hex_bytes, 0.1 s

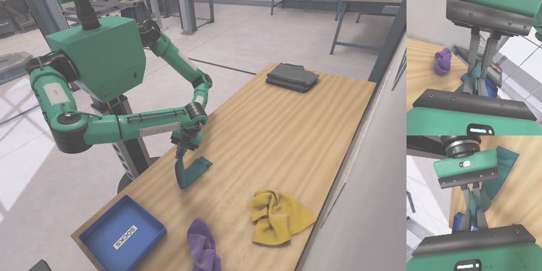R -159 644 632, -41 91 9, 89 42 -17, 13. L -168 666 626, -18 0 -98, -89 -42 17, 7. Base. Camera 1646, -7 67 74, 99 10 0

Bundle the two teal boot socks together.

8048037E480D7ED80BC34800800800800800800F09800800800
